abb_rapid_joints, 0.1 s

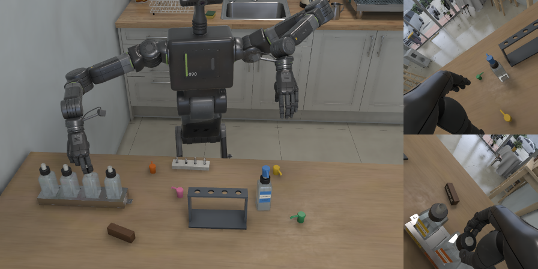R joints 54 70 -45 86 79 -63 -1, 514 -459 1040, -1 1 -100, 98 19 -1, 29, tips 15 23 124, 24 67 125, 7 67 126, -10 43 56, -22 42 51. L joints -15 124 28 125 90 -54 58, 406 275 1187, 0 0 -100, -100 0 0, 96, tips 15 12 123, 21 -106 124, 4 -106 125, -13 -107 122, -28 -104 102. Torso joints 374. Base. Camera 1732 -91 2014, -82 4 -57, 6 100 -2
T_ROB_R: MoveAbsJ [53.5,70.3,-44.9,86.0,78.6,-62.6,-0.7], vmax, fine, tool0;
T_ROB_R: g_MoveTo 29.1;
T_ROB_R: Set_thumb [15.1,23.1,124.1];
T_ROB_R: Set_index [24.4,66.9,125.3];
T_ROB_R: Set_middle [6.5,67.5,125.6];
T_ROB_R: Set_ring [-10.0,43.4,55.6];
T_ROB_R: Set_little [-22.1,42.0,50.8];
T_ROB_L: MoveAbsJ [-15.5,123.9,27.5,125.5,90.2,-54.5,58.2], vmax, fine, tool0;
T_ROB_L: g_MoveTo 96.0;
T_ROB_L: Set_thumb [15.0,12.0,123.1];
T_ROB_L: Set_index [21.1,-105.6,124.2];
T_ROB_L: Set_middle [4.0,-106.2,125.3];
T_ROB_L: Set_ring [-12.6,-106.9,121.5];
T_ROB_L: Set_little [-28.2,-104.4,102.2];
Set_torso [374.0];
Set_base [0.0,0.0,0.0];

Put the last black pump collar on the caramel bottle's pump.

T_ROB_R: MoveAbsJ [55.0,66.6,-42.9,76.1,92.0,-68.4,-30.3], vmax, fine, tool0;
T_ROB_R: g_MoveTo 14.6;
T_ROB_R: Set_thumb [16.9,39.8,120.4];
T_ROB_R: Set_index [23.0,58.3,123.1];
T_ROB_R: Set_middle [6.3,59.3,123.0];
T_ROB_R: Set_ring [-10.1,43.6,55.3];
T_ROB_R: Set_little [-21.7,42.0,51.0];
Set_base [-0.1,0.0,0.0];
